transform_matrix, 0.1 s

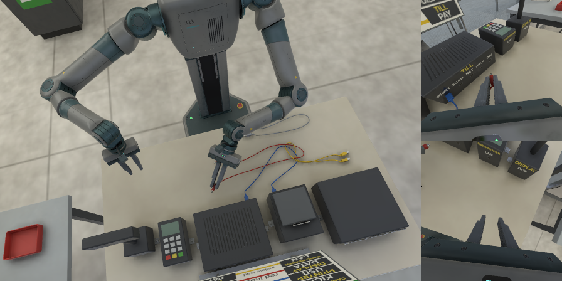R 536 -433 1011, 20 -1 -98, 24 -97 6, 36. L 669 -121 939, 58 -50 -64, -65 -76 1, 11. Base. Camera 952 -88 2010, -42 0 -91, 22 97 -10
right matrix: 0.951 0.238 0.200 0.536 0.244 -0.970 -0.007 -0.433 0.192 0.055 -0.980 1.011; gripper: 0.036
left matrix: 0.494 -0.646 0.582 0.669 -0.413 -0.763 -0.497 -0.121 0.765 0.005 -0.644 0.939; gripper: 0.011
base: 0.000 0.000 0.000

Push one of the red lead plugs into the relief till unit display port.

right matrix: 0.950 0.238 0.200 0.536 0.244 -0.970 -0.006 -0.434 0.192 0.055 -0.980 1.011
left matrix: 0.612 -0.288 0.737 0.678 -0.183 -0.958 -0.223 -0.112 0.770 0.001 -0.638 0.945; gripper: 0.000
